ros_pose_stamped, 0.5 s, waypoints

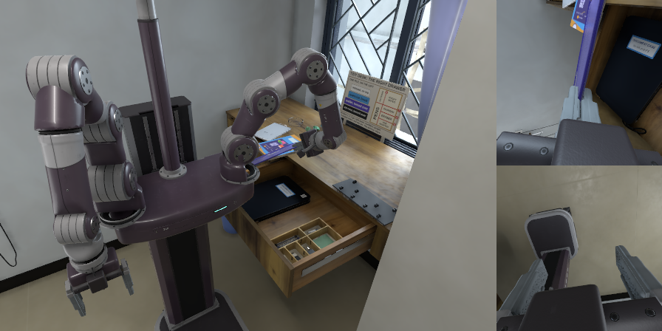R 255 -275 1066, 1 0 -100, 0 -100 0, 94. L -36 507 1105, -84 0 -55, 55 8 -83, 5. Base. Camera 792 -205 1696, -73 43 -54, 51 86 -1
right_pose: {position: {x: 0.2550, y: -0.2754, z: 1.0656}, orientation: {x: 1.000, y: 0.000, z: 0.004, w: 0.002}}
right_gripper: {position: 0.0940}
left_pose: {position: {x: -0.0357, y: 0.5073, z: 1.1054}, orientation: {x: -0.597, y: -0.646, z: 0.322, w: 0.350}}
left_gripper: {position: 0.0053}
base: {forward: 0.0000, left: 0.0000, turn_left: 0.000}

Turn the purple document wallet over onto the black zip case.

right_pose: {position: {x: 0.2550, y: -0.2754, z: 1.0655}, orientation: {x: 1.000, y: 0.000, z: 0.004, w: 0.002}}
left_pose: {position: {x: -0.0648, y: 0.5090, z: 0.9037}, orientation: {x: -0.621, y: -0.615, z: 0.343, w: 0.344}}
left_gripper: {position: 0.0000}
base: {forward: 0.0000, left: -0.0001, turn_left: 0.000}
